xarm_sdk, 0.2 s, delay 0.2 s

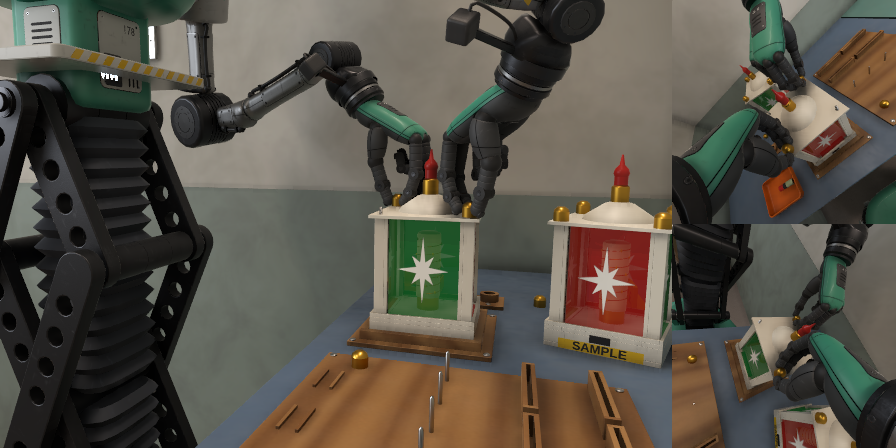R 477 25 973, 0 0 -100, -68 73 0, 11, tips 16 35 124, 24 61 124, 6 60 125, -10 40 65, -21 39 58. L 370 131 971, 0 0 -100, -99 16 0, 11, tips 14 -34 124, 24 -60 125, 6 -61 125, -10 -40 64, -21 -39 59. Base. Camera 523 -604 1028, -31 94 -13, 95 31 0
right.set_servo_cartesian([477.4, 24.9, 972.8, -180.0, 0.1, -137.1])
right.set_gripper_position(95)
right.move_thumb(15.9, 34.9, 123.9)
right.move_index(23.6, 60.9, 124.3)
right.move_middle(5.9, 60.2, 124.8)
right.move_ring(-9.7, 40.4, 64.6)
right.move_little(-21.2, 39.1, 58.0)
left.set_servo_cartesian([369.8, 130.5, 971.3, -179.9, 0.2, -99.1])
left.set_gripper_position(98)
left.move_thumb(14.2, -34.3, 124.2)
left.move_index(23.7, -60.1, 125.1)
left.move_middle(6.3, -60.6, 124.8)
left.move_ring(-9.6, -40.2, 64.4)
left.move_little(-21.4, -39.2, 58.6)
base.move(0.0, 0.0, 0.0)

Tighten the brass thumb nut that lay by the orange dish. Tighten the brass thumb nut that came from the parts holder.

right.set_servo_cartesian([475.7, 25.1, 973.2, -179.8, -0.2, -171.3])
right.set_gripper_position(0)
right.move_thumb(14.8, 42.1, 121.7)
right.move_index(22.6, 58.9, 124.3)
right.move_middle(5.9, 56.2, 123.8)
right.move_ring(-9.6, 40.3, 60.5)
right.move_little(-20.2, 39.1, 55.0)
left.set_servo_cartesian([370.6, 130.0, 971.9, -180.1, 0.4, -133.7])
left.set_gripper_position(0)
left.move_thumb(16.9, -48.3, 119.4)
left.move_index(22.7, -53.1, 123.1)
left.move_middle(6.2, -55.1, 122.1)
left.move_ring(-9.6, -39.9, 60.2)
left.move_little(-20.4, -40.2, 55.6)
base.move(-0.1, -0.1, 0.0)
